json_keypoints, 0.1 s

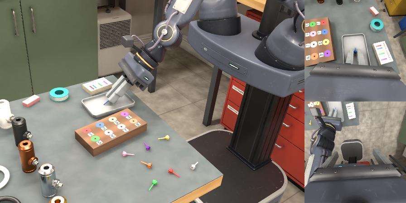R 433 -105 277, 0 0 -100, 0 -100 0, 110. L 595 5 28, 67 -14 -73, -20 -98 0, 10. Camera 985 688 551, -51 -65 -56, -82 57 8
{"right": {"points": [433.4, -104.6, 397.4, 433.1, -39.6, 277.5, 433.1, -169.6, 277.4]}, "left": {"points": [514.9, 21.2, 116.0, 592.0, -9.8, 28.2, 597.9, 19.6, 28.1]}}

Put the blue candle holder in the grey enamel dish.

{"right": {"points": [433.1, -104.7, 397.4, 433.0, -39.7, 277.4, 433.0, -169.7, 277.4]}, "left": {"points": [511.7, 21.4, 111.7, 587.2, -19.8, 24.4, 597.2, 29.2, 24.2]}}
